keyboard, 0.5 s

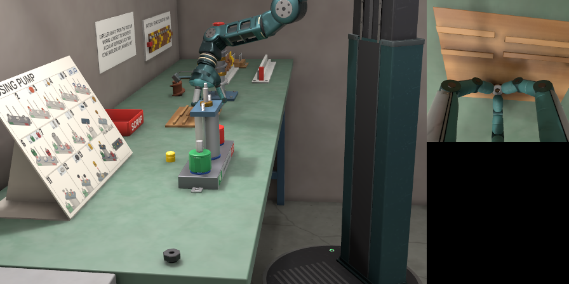R -37 457 1807, 0 100 0, 53 0 85, 16, tips 0 -17 136, 14 8 137, -14 8 137. Base. Camera 477, -1 29 96, 100 3 0

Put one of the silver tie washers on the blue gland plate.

> r53 s70 q14 l2 x15 index 0 0 -1 middle 1 -1 -1
